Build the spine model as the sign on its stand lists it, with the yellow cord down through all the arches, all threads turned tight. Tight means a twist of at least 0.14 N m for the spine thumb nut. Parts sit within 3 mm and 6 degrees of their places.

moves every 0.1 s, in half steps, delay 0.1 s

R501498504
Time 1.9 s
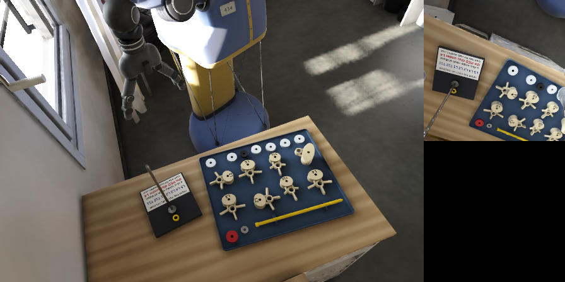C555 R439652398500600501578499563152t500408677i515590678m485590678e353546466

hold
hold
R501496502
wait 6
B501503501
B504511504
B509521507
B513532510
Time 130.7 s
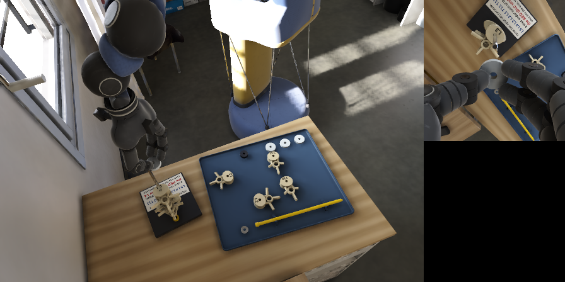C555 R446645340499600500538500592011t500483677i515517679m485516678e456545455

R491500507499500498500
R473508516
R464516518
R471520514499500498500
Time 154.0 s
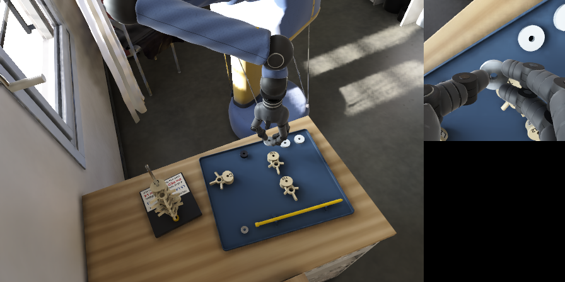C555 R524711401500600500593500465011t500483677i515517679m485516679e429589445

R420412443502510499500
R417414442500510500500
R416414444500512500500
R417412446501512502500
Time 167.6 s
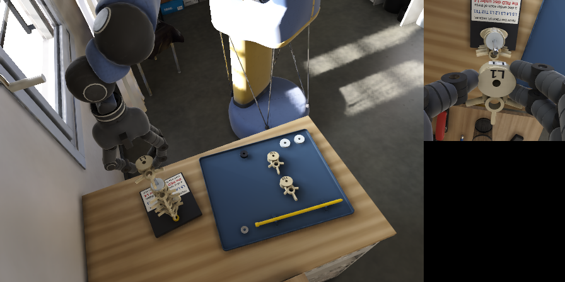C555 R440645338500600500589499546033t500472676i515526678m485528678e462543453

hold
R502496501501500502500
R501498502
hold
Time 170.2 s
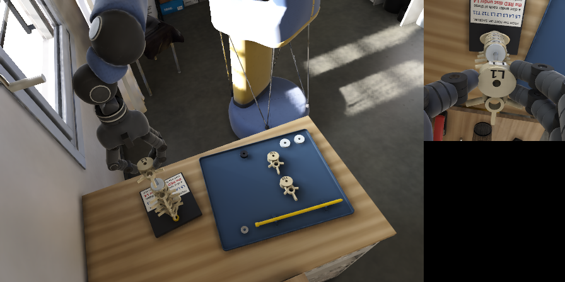C555 R438656343503600496589499546033t500472676i515526678m485528678e449547461

R499500504
hold
hold
hold
R501512502502500501500
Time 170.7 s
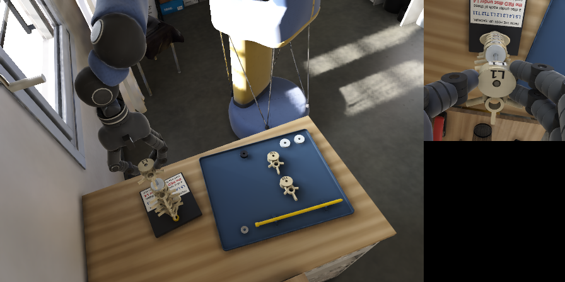C555 R438656343503600496589499546033t500472676i515526678m485528678e449547461

R500530500505500503500
R500554500
R501566502
R499562502500500500500
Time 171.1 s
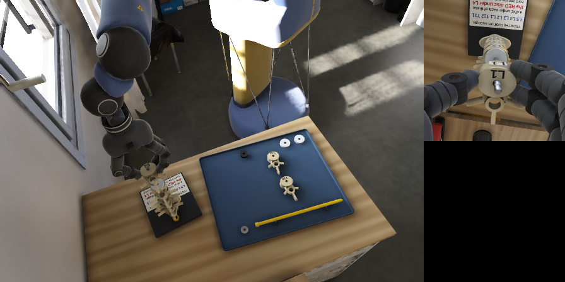C555 R438666343502600499589499546033t500472676i515526678m485528678e447552457

R501548502
R501534504
R501520502
R501506502
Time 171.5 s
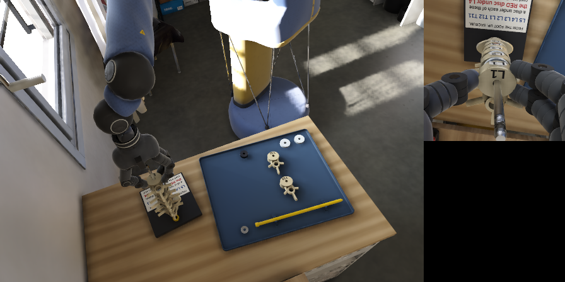C555 R438676343502600499589499546033t500472676i515526678m485528678e445556455

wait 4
Rt500508498i500494499m500493499
Rt500500499i500499500m500499500
Rt500499500i500501500m500501500
Rt500498500i500503500m500503500
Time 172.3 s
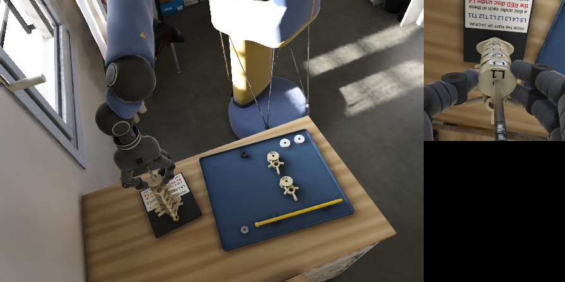C555 R438677343502600499589499546036t500470676i515528678m485529678e444556455

Rt500497500i500504500m500504500
Rt500497500
hold
Ri500502500
R498486509t500499500
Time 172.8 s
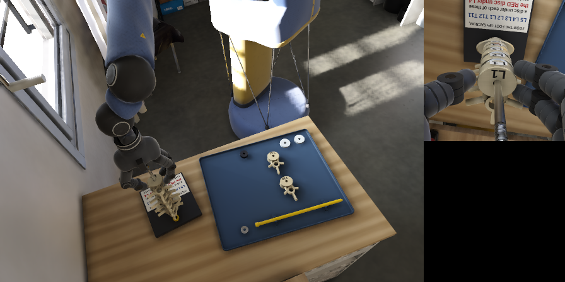C555 R438677343502600499589499546043t500467676i515531678m485533678e444556455

R496470516
R487464535t500499500
R470470562
R469482575
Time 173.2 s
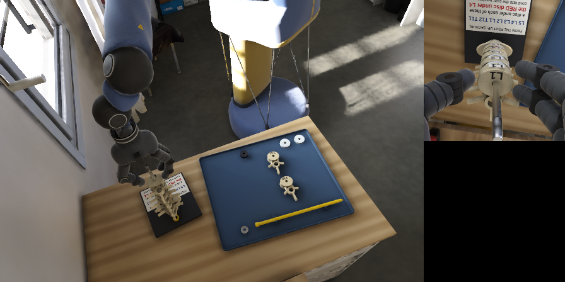C555 R436672348502600499589499546044t500466676i515533679m485533678e442552463

R485492573
R521510563502500501500t500508500i500491499m500491499
R564526551t500501500i500498499m500498499
R596538546t500506499i500494499m500494499
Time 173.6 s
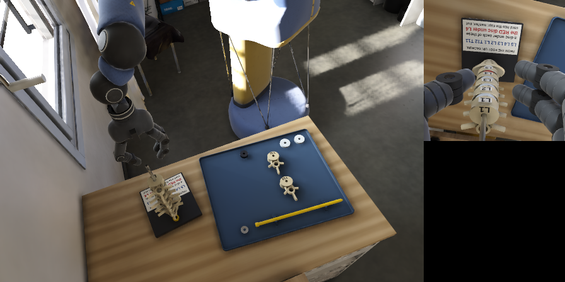C555 R437673363501600498589500546037t500470676i515529678m485529678e437549474

R608542547502502499500t500505500i500495500m500496500
R611544550t500504500i500496500
R611544550t500504501i500496501m500496501e490520486
R611546548500500500500t500504500i500496500m500496500
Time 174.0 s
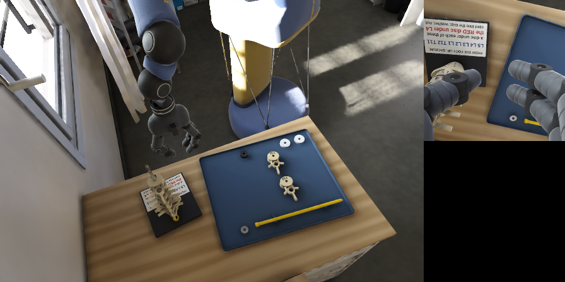C555 R460683373501600499589500545028t500474676i515524678m485525678e434552475

R611546548t500504499i500497499m500497499
R611544548t500510496i500492497m500492497
R611544548501502498500t500502500i500498500m500499500
R611544548t500504499i500497499m500497499
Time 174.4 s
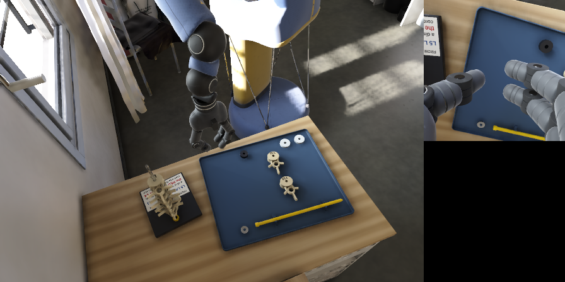C555 R485693383500600499589501545015t500481674i515518676m485519676e433557468

R611546548t500506498i500495499m500495499
R611544548t500496501i500503501m500502501
R611544550i500504502e522544430
R611544550502502499500
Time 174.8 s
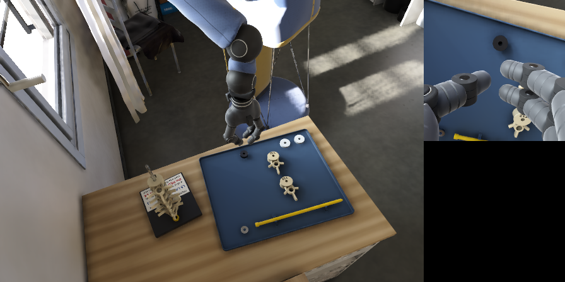C555 R510704393500600499590500544013t500482675i515518677m485518677e437565455

R611544548
R604542544
R590536539
R572528534
